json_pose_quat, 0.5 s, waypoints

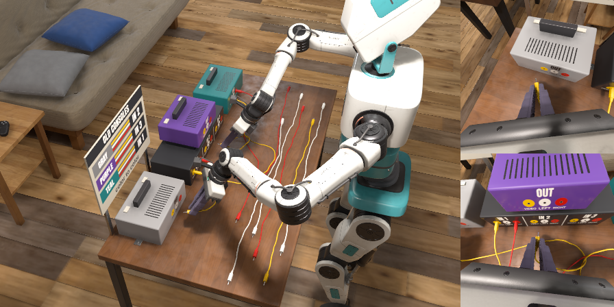R 555 41 86, 51 8 -86, -12 -98 -16, 11. L 555 380 87, 45 22 -86, 45 -89 0, 11. Base. Camera 116 1309 1343, 23 -68 -70, -95 -31 -1
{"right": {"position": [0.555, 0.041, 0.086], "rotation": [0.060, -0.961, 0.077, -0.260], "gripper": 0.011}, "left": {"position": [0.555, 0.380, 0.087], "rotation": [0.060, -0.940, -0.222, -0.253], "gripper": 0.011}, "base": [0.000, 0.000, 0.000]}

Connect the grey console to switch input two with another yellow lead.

{"right": {"position": [0.575, 0.054, 0.063], "rotation": [0.084, -0.961, 0.024, -0.262], "gripper": 0.000}, "left": {"position": [0.574, 0.385, 0.064], "rotation": [0.014, -0.964, -0.045, -0.262], "gripper": 0.000}}
